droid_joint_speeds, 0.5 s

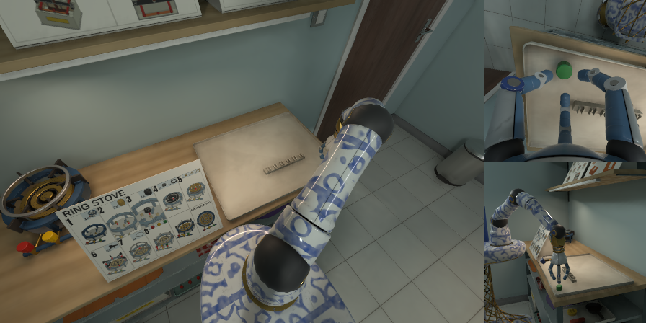R joints 68 58 13 73 -14 52 -124, 344 -495 864, -1 1 -100, 31 95 1, 45, tips 0 -30 146, 26 15 146, -26 15 147. Torso joints 583. Base. Camera 7 116 1601, 55 -28 -79, -46 -89 0

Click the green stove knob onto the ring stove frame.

[0.00, 0.03, -0.01, -0.02, 0.00, -0.01, 0.01, 0.68, 0.000, 0.000, 0.000, 0.000, 0.000, 0.000, 0.000, 0.000, 0.000, 0.000, 0.000, 0.000, 0.000]
